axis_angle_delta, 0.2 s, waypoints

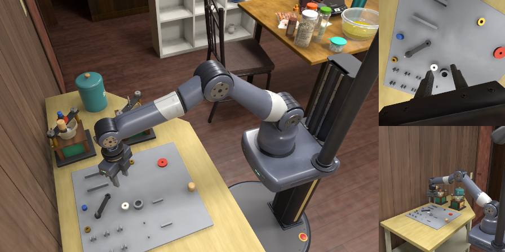R 679 20 128, 1 0 -100, -72 -70 -1, 40. Base. Camera 645 656 977, -22 -67 -71, -95 33 -1

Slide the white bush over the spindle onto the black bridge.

position: 0.6 3.5 -3.8; rotation: -0.01 0.01 1.00 10.3
base: 0.0 0.0 0.0
